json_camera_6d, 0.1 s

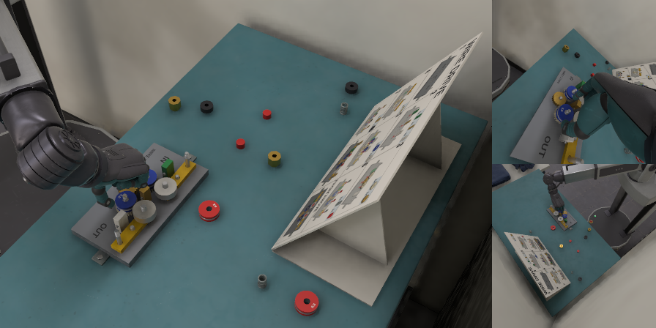R -215 44 1027, 0 64 77, 60 -61 51, 25, tips 14 16 122, 15 80 123, 7 33 73, -8 30 69, -17 30 60. Base. Camera 890, 1 -63 -77
{"arm": {"position": [-0.215, 0.044, 1.027], "rotation": [-0.798, -0.466, 0.381, 0.602, -0.613, 0.511], "gripper": 0.025, "thumb": [0.014, 0.016, 0.122], "index": [0.015, 0.080, 0.123], "middle": [0.007, 0.033, 0.073], "ring": [-0.008, 0.030, 0.069], "little": [-0.017, 0.030, 0.060]}, "base": [0.000, 0.000, 0.000]}

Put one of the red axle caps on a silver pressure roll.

{"arm": {"position": [-0.215, 0.037, 1.019], "rotation": [-0.799, -0.467, 0.380, 0.602, -0.614, 0.511], "gripper": 0.026, "thumb": [0.015, 0.015, 0.122], "index": [0.015, 0.078, 0.123], "middle": [0.006, 0.036, 0.084], "ring": [-0.008, 0.030, 0.075], "little": [-0.017, 0.030, 0.066]}, "base": [0.000, 0.000, 0.000]}
